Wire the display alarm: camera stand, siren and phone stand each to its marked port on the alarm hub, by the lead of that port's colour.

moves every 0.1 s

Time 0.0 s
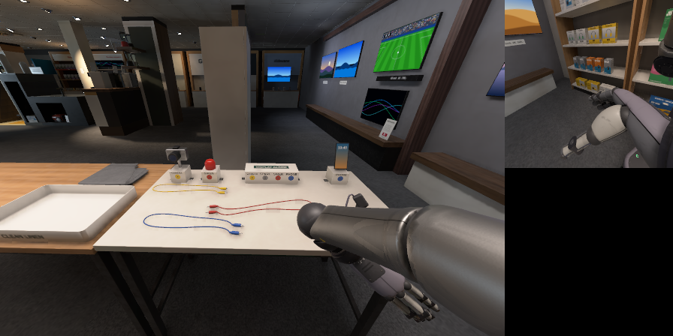C527 R571584297578559520523503403081t513490603i518589604m503590605r489590602e542523249 E526527

R499499500
Rm500499500
Ri498500500m500484499r500491501
Ri496500500m500463488r500464495
Ri496500500m501453468r502447472
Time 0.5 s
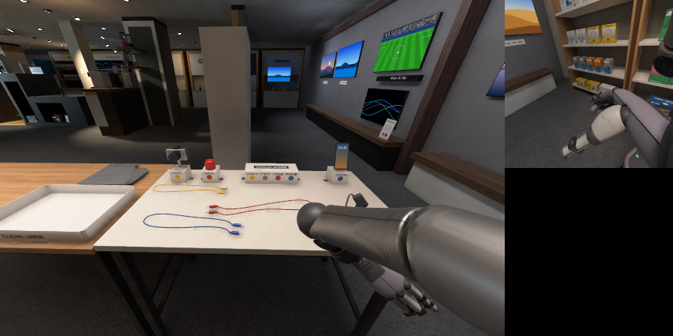C527 R571584297578559520523503403073t513490603i515589604m503561599r489564601e542523249 E526527

Ri497500500m502466463r502458456
Rr502482464
Rr501497483
Rm500499494r500499494
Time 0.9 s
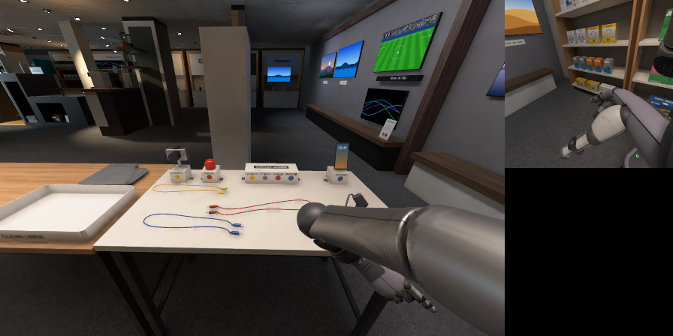C527 R571584297578559520523503403061t513489603i513589604m505537566r492534560e542523249 E526527

Rm500500496r500500495
R500497500
R500491500e500491500
R500481499e500482500
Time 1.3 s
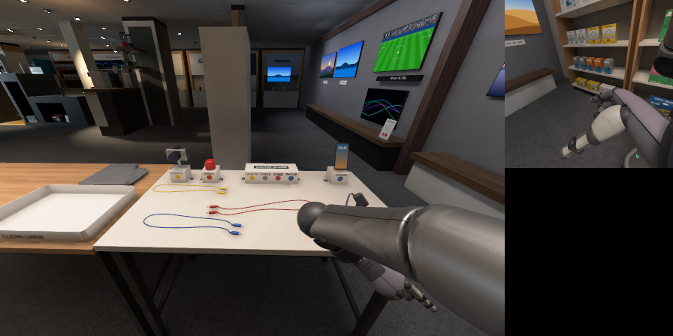C527 R571584297578559520523503403061t513489603i513589604m505537563r491534555e542523249 E526527

R499472499e500473499
R499466499e500469498
R499465500e500469498
R499468500e500470499
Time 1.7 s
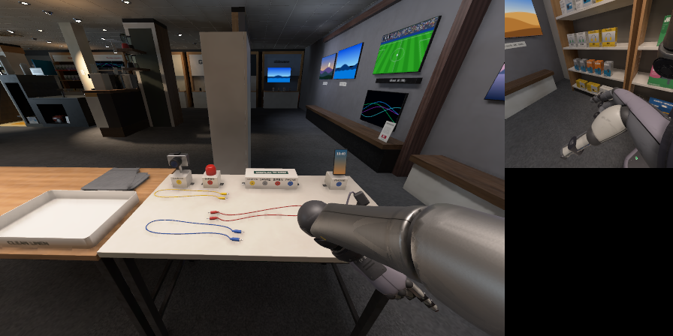C527 R571583297578559520523503403061t513489603i513589604m505537563r491534555e542523248 E526527

R499472500e500472501
R499479500e500474503
hold
R500494500
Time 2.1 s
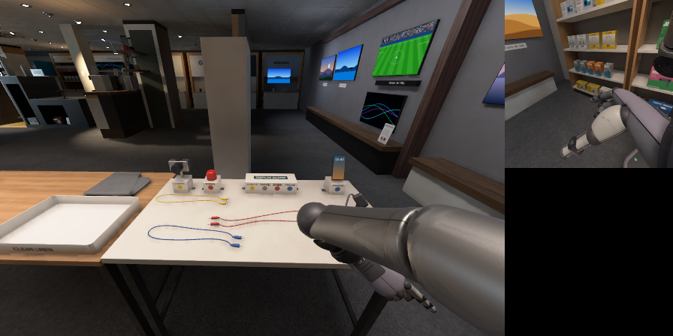C527 R571584297578559521523503403061t513489603i513589604m505537563r491534555e542523249 E526527

hold
hold
hold
hold
B501501500
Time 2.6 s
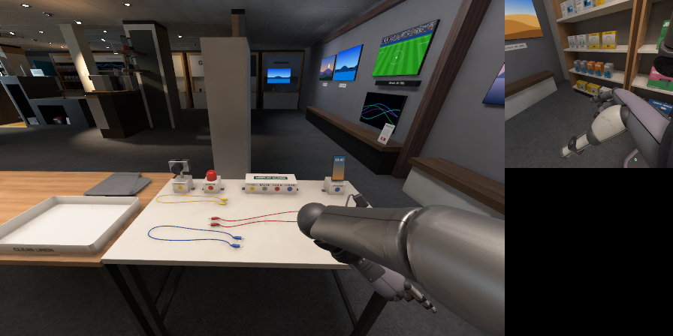C527 R571584297578559520523503403061t513489603i513589604m505537563r491534555e542523249 E526527

B504504503
B510509507
B517515511
B523521515
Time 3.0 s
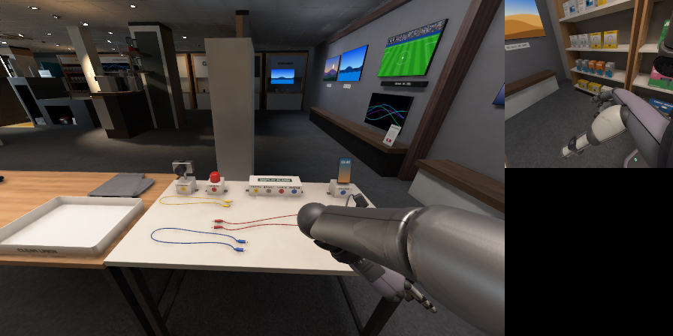C527 R571584297578559521523504403061t513489603i513589604m505537563r491534555e542523248 E526527

B529526519
B534531523
B539536526
B543541528
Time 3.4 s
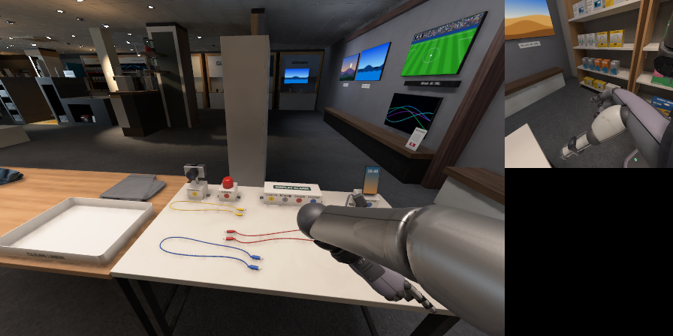C527 R571584297578559521523504403061t513489603i513589604m505537563r491534555e543523246 E526527

B547544531
B549546533
B551548534
B553549535
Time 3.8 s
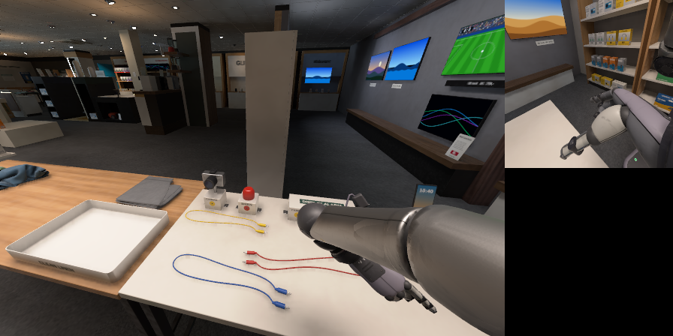C527 R571584297578559521523503403061t513489603i513589604m505537563r491534555e543523245 E526527

B553550536
B553550536
B551549534
B550547533
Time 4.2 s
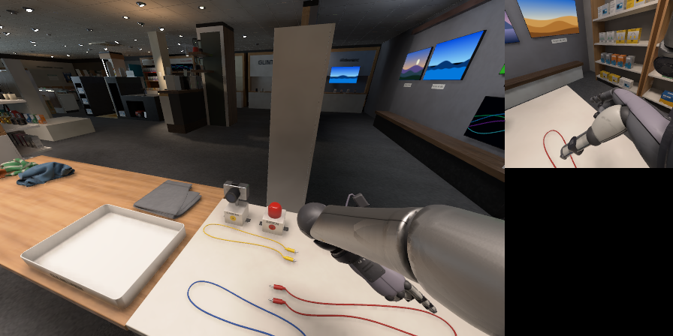C527 R571584297578559520523503403061t513489603i513589604m505537563r491534555e543523244 E526527

B547544531
B544541530
B540537527
B535532524
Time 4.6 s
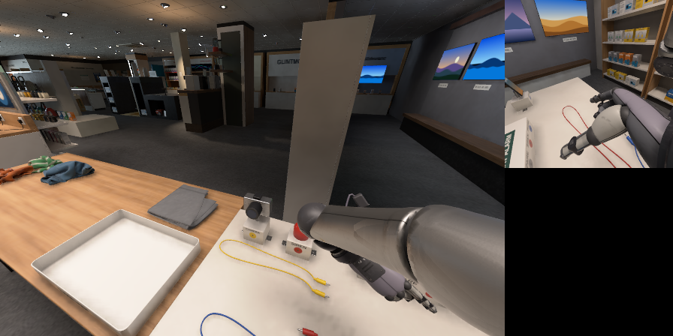C527 R571584296578559520523503403061t513489603i513589604m505537563r491534555e543523245 E526527

B530527520
B524522516
B519517512
B512511508
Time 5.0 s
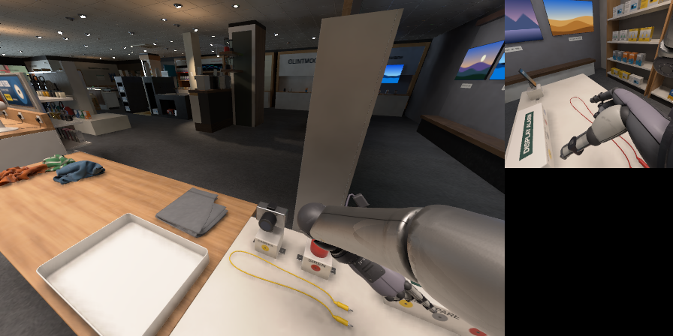C527 R571584296578559520523503403061t513489603i513589604m505537563r491534555e542523247 E526527

B506505504
hold
hold
hold
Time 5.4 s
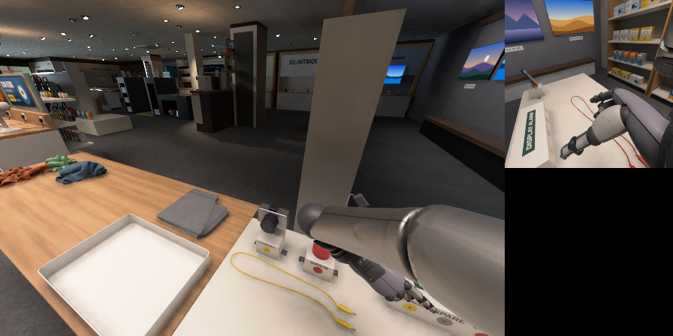C527 R571584297578559521523504403061t513489603i513589604m505537563r491534555e542523249 E526527

hold
hold
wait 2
E494504
E474520
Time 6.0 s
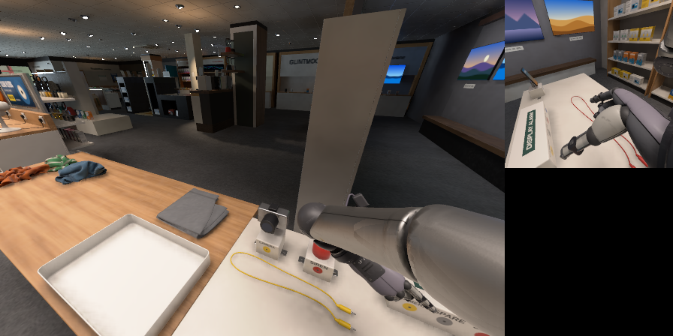C527 R570584297578559521523503403061t513489603i513589604m505537563r491534555e542523249 E525527

E444542
E417562
E409569
E423558
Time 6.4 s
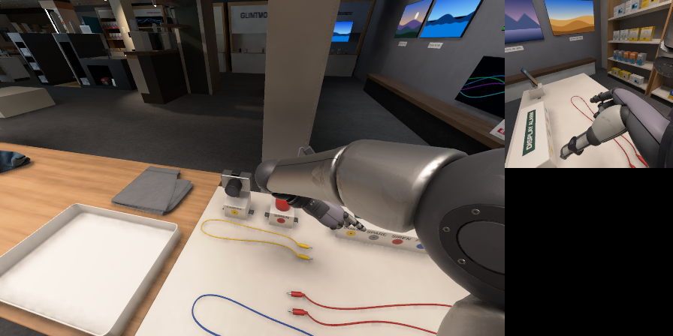C539 R547579316569559541549503413061t513489603i513589604m505537563r491534555e533517262 E509539

hold
hold
hold
hold
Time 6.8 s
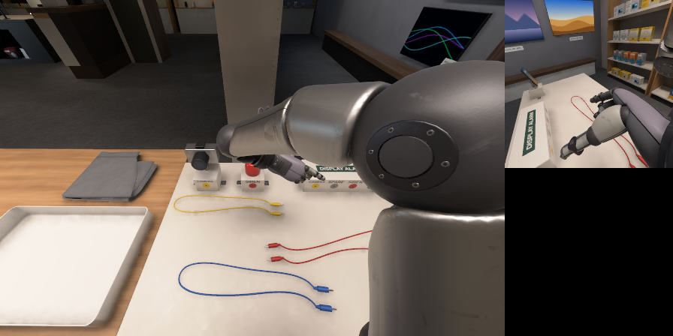C546 R532576325561559552563503422061t513489603i513589604m505537563r491534555e526514269 E500546

hold
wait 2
R494510499499502501500t500506501i500494501
R489523498498505503500t500510499i500489497
R481540498496508506500t500512494i500486490
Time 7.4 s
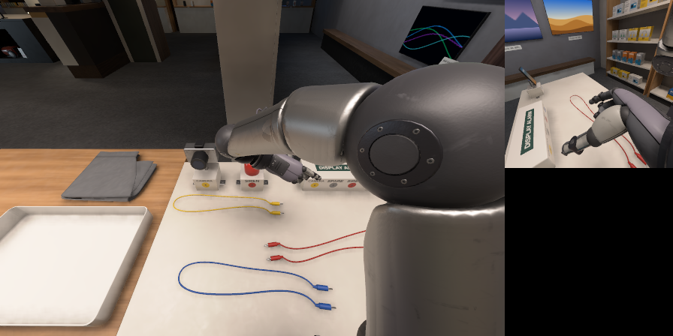C546 R530578325562560551562503421051t513495604i513582605m505537563r491534555e525515271 E500546

R475552498495511508500t500513488i500487487
R470560498494513509500t500511488i500490490
R468565497494515510500t501511492i501490496
R468567496493515510500t501511496i501490499e489548538
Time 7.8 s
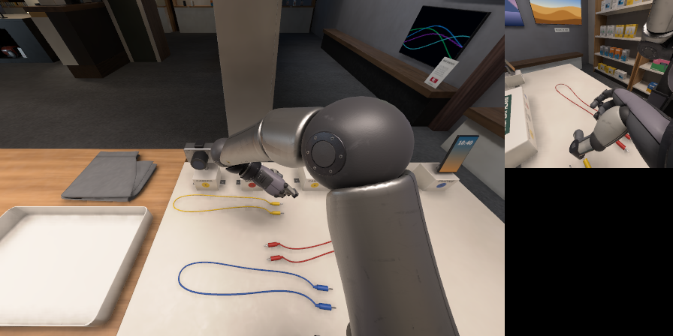C546 R522596324562568539550504414028t513511592i513566592m505537563r491534555e521525281 E500546

R468567496493515510500i501495500e494552537
R470564496493514510500t500503500i500496500e497553533
R473559496494513509500i500498500e501553529
R478549496495511508500e501546522
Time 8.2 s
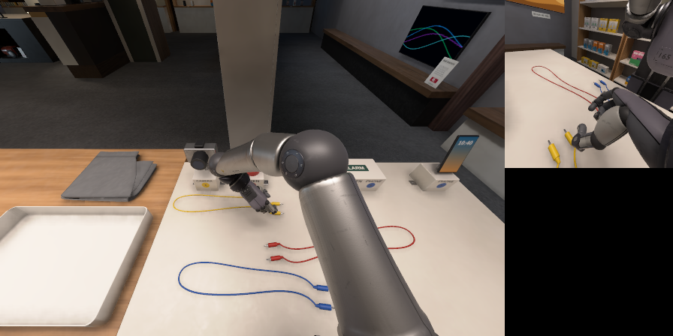C546 R513617322559577524536501407018t514518591i514559592m505537563r491534555e519542292 E500546

R482539497497508506500t500503500e500537515
R488525498498505504500t500504499i501495499m500500499
R493514498t500503500i500499500m500500499
Rt501504499i501496499
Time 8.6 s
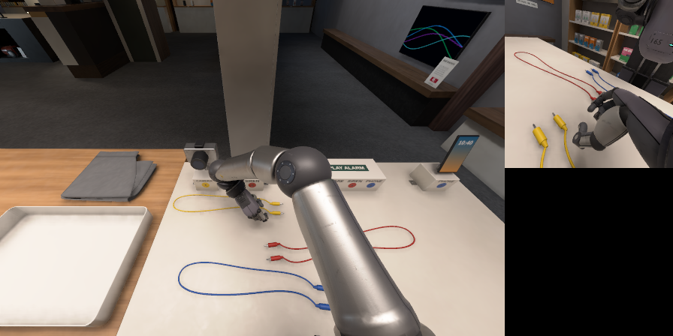C546 R508627321557581517529500404013t514521590i515556591m505537562r491534555e519552296 E500546

R498502499t501500500i499502500m500500501
Rt500499500
hold
Ri500501500
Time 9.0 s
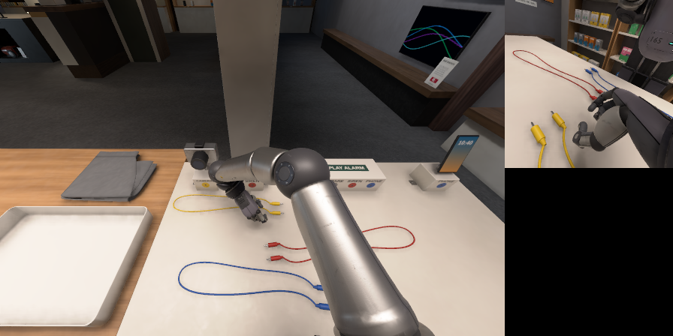C546 R508628321556581517529500404014t514521590i514558591m505537563r491534555e519552296 E500546

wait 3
R500499499
R500498499
hold
hold
R500499499
hold
hold
R507504502
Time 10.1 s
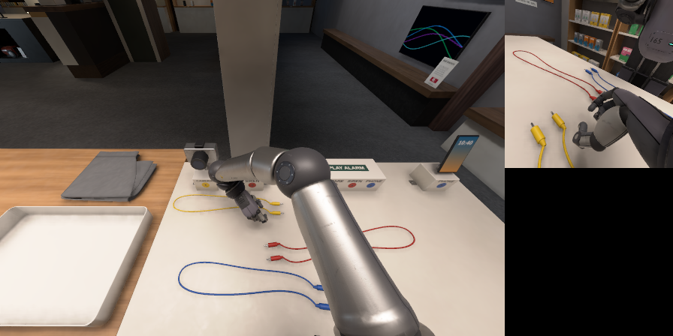C546 R508627321556581517529500404014t514521590i514558591m505537563r491534555e519552296 E500546

R515509505
R524516508
R528520510
R525524509
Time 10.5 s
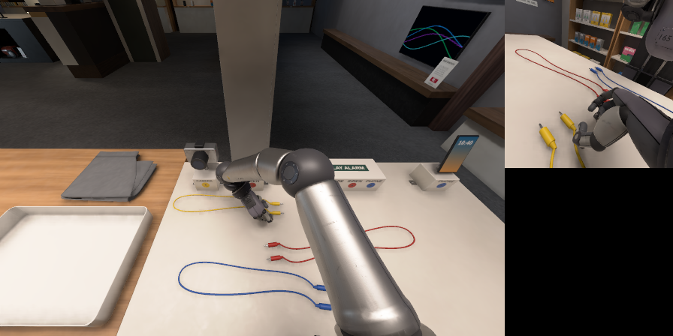C546 R514631323556581517529500404014t514521590i514558591m505537563r491534555e522554297 E500546

R520524507
R513522504
R508517502
R504511500
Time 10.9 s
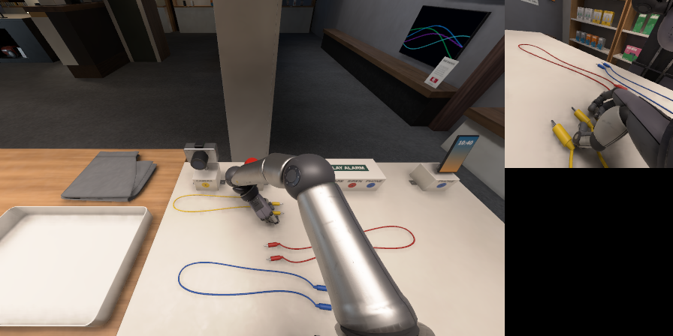C546 R519638325556581517529500404014t514521590i514558591m505537563r491534555e523558299 E500546

hold
hold
hold
Rr500500501
R500501500t500505500i500495500
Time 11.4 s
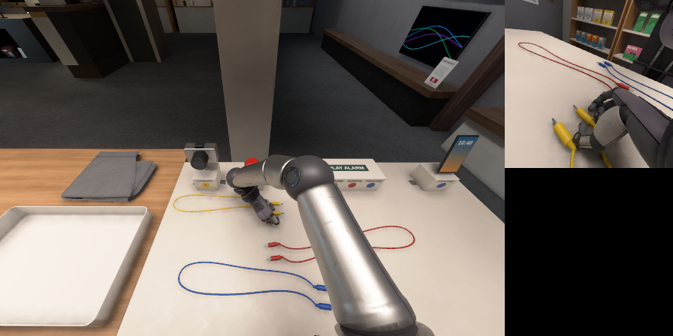C546 R519640326556581517529500404014t514521590i514558591m505537563r491534555e524559299 E500546

hold
R501501500
Rt500502500i500495500
R501500499t500502500
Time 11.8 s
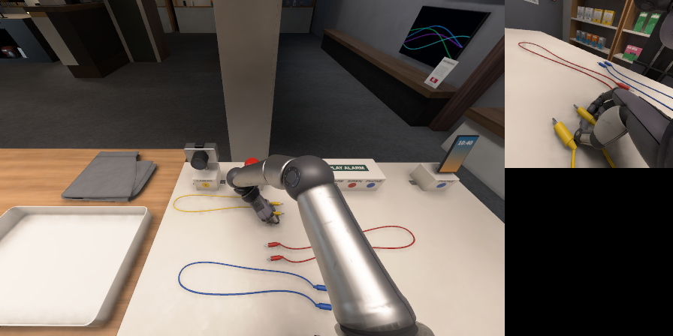C546 R519640326556581517529500404007t514525590i515553591m505537563r491534556e524559299 E500546

Rt500502500i501495500
Rt500501500i500499500
Rt501506497i502493496m500500499r500500499
R500498499t502515492i503485490m500500497r500500497
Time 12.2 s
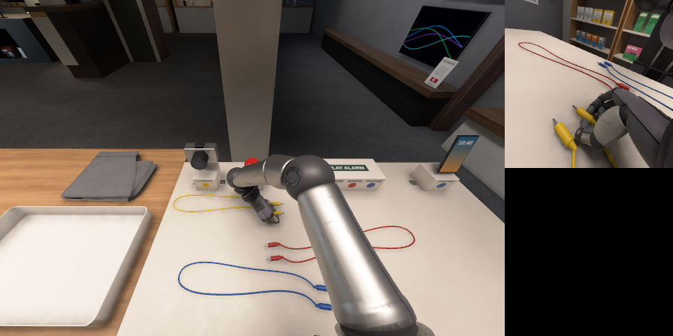C546 R520640326556581517529500404004t515527590i516550591m505537563r491534556e524559299 E500546

R500492499t503522486i505479484
R500484500t503520488i504482487m500500497
R500474500t503517492i503484490m500500497r500500498
R500468499t503515493i503485491r500500498
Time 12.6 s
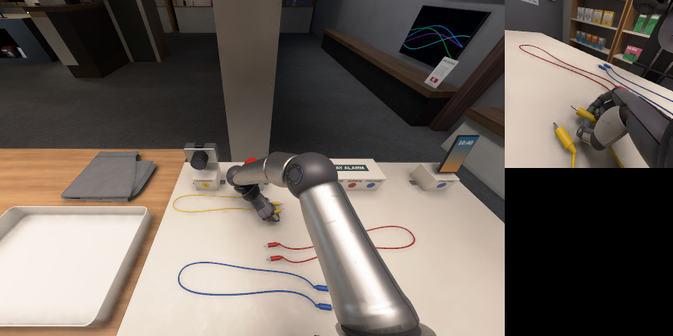C546 R520636326556581517529500404001t514529589i515548591m505537559r491534552e525556298 E500546

R500466499t503511495i503488493m500500497r500500498
R499471499t502509496i502490494r500500498
R499481499m500500498r500500498
Rm500500498r500501498
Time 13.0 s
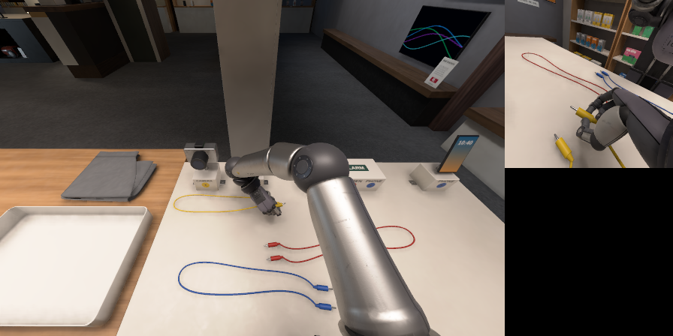C546 R520627326556581517529500404002t514528589i516548591m505537556r491534550e526550297 E500546

hold
hold
Rm500501498r500501498
hold
R503498499500497500500
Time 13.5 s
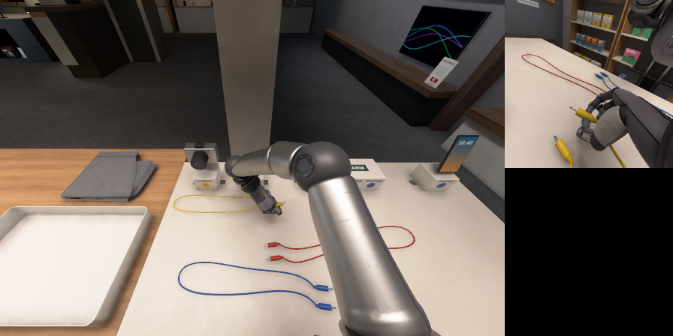C546 R520626325556581517529500404002t514528589i516548591m505538553r491535547e526549297 E500546

R511496499500491501500
R519493498499485501500
R525491497499480501500
R528491497498477501500
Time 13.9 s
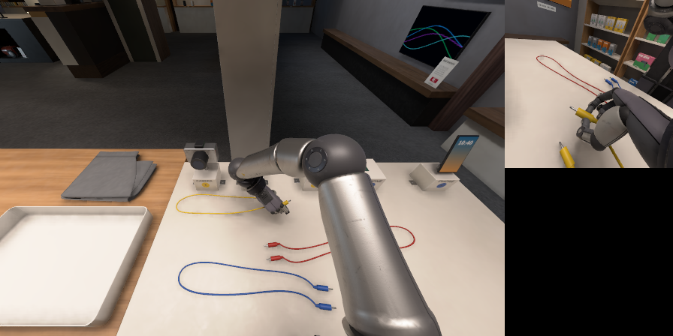C546 R525624325552582525543500410002t514528589i516548591m505538552r491535547e529545295 E500546

R529491497498475501500
R530492497498474501500t503510496r500501500
R530493497499474501500
R531495497499474501500e520475485
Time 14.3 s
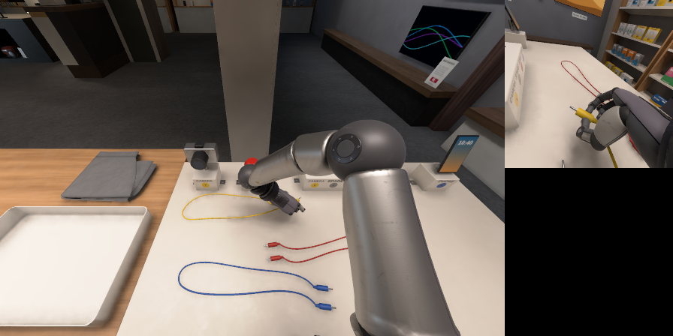C546 R534622325542583537567499425002t514528590i516548591m505538552r491536547e536537292 E500546

R531497497498475501500
R531500497498475501500
R531502497498475501500
R531504498498474501500
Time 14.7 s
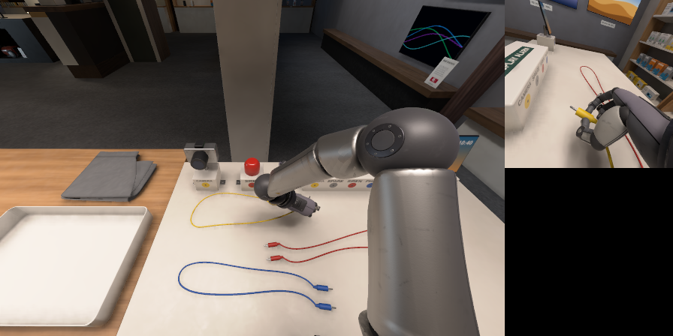C546 R544623325530584546584499446002t514528590i516548591m505538552r491536547e543530287 E500546

R530506498498474501500
R529508500499474501500
R528510502499475501500
R525512507499475501500
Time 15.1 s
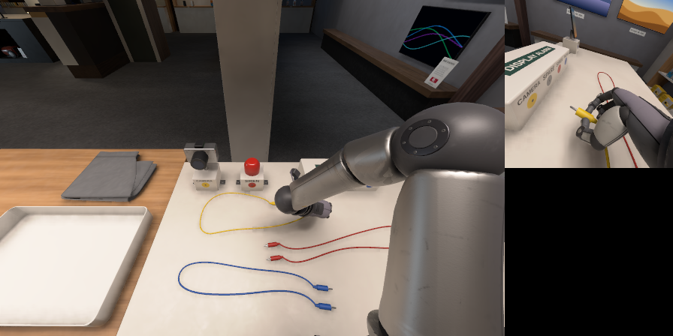C546 R553625326516585551596499472002t514528590i516548591m505538552r491536547e550527283 E500546

R521513512498476501500
R515514516498478501500
R509513518499484501500t504510496
R505510517
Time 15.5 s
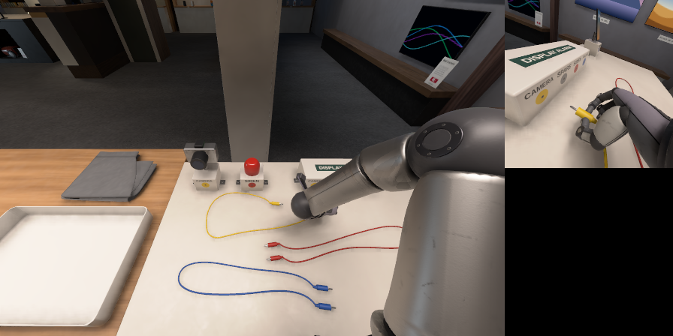C546 R558630331503586551600500494002t515528590i516548591m505538552r491536547e555528283 E500546

R502506512500495500500
R500503507
hold
hold
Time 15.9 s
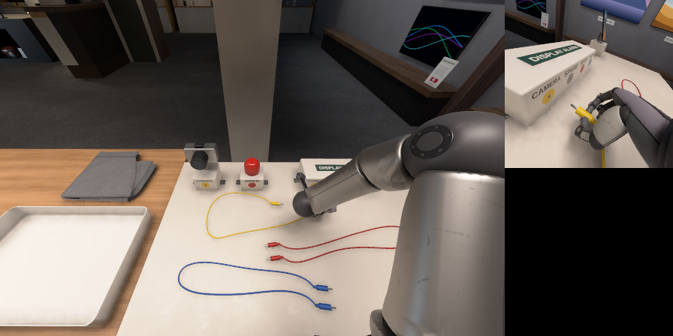C546 R558631333502586552600500497002t516528590i516548591m505538552r491536547e555530284 E500546

R499499500
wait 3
R499500506500498500500
R500501512500496500500
R500502518500493500500
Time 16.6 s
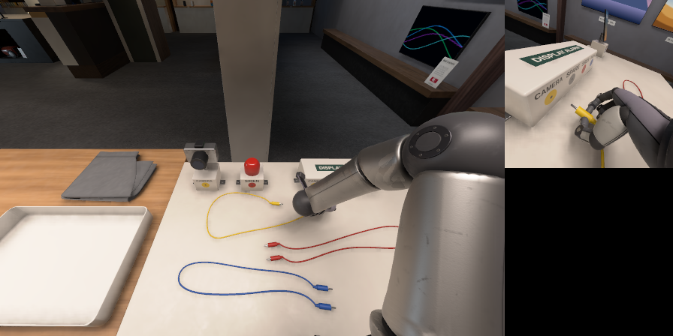C546 R558631335501586552600500498002t516528590i516548591m505538552r491536547e555530284 E500546

R500502521500492500500
R500501520500493500500
R499501516
R499500510
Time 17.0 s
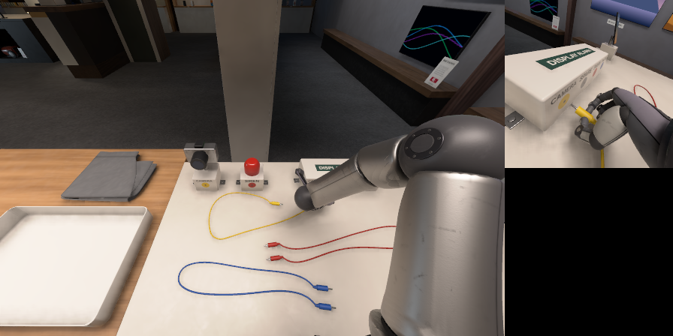C546 R558632341497586551600500505002t516528590i516548591m505538552r491536547e556531285 E500546

hold
hold
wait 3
R499499501
R499499502
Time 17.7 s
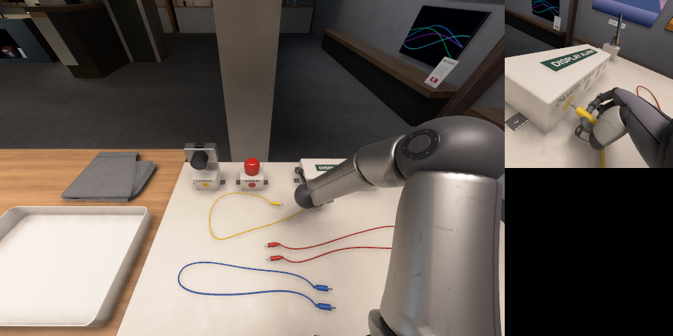C546 R558632342497586551600500506002t516528590i516548591m505538552r491536547e556532286 E500546

R499499504
R499499504
R500498505
R500497505
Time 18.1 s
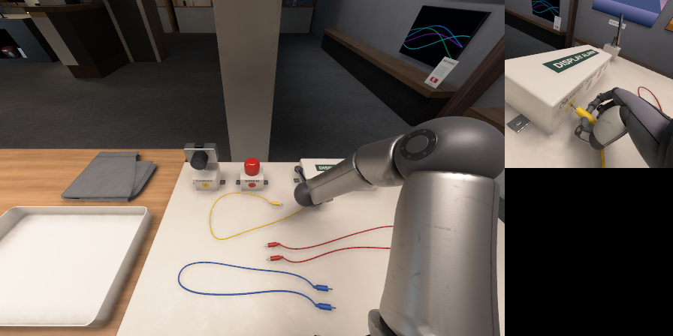C546 R558632344497586551600500506002t516528590i516548591m505538552r491536547e556532286 E500546

R499497506
R497498507
R496499509t501511495i501488493
R495499511t502514494i502486491
